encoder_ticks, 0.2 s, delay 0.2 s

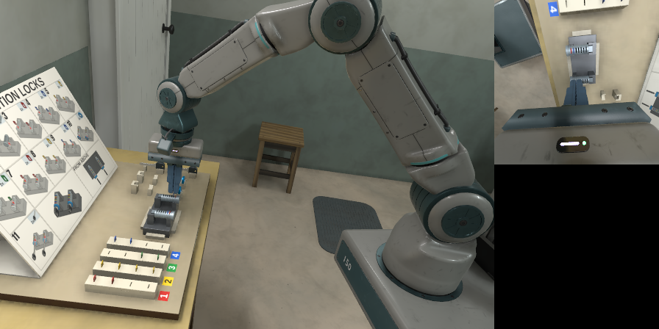R joints 18 38 -16 95 12 49 -116, 536 -267 921, 0 -1 -100, 98 -21 0, 0. Torso joints 519. Base. Camera 572 464 1390, -23 -85 -47, -97 19 14
2254,2479,1870,3128,2189,2600,723,0,519,0,0,2048

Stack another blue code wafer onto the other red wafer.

2253,2481,1871,3130,2189,2596,724,0,519,0,0,2048
